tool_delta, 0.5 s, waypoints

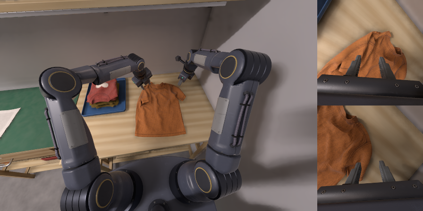R 155 558 598, -14 96 24, 60 -11 80, 43. L -83 554 557, 12 95 28, 74 -28 61, 43. Base. Head -7 54. Camera 1451, 0 81 58, 100 0 0

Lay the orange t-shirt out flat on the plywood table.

R468483497505496536500 L464490499505497544500 B500500500
